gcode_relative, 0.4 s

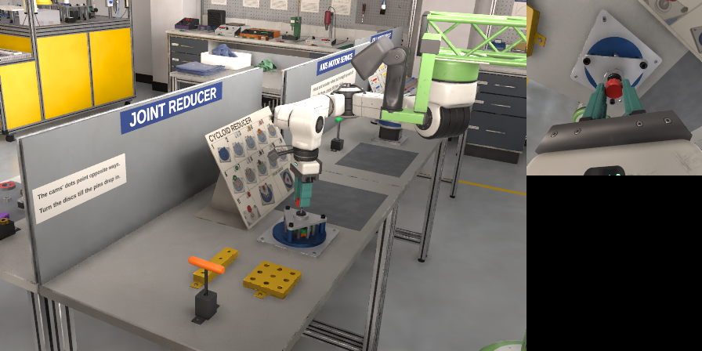R 660 78 969, 0 0 -100, 58 -82 0, 31. Base. Camera 364 1418 1570, 27 -89 -36, -95 -31 4

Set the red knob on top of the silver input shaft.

G91 G1 X-0.9 Y-0.5 Z-16.2 A0.0 B0.0 C0.0 S0.0
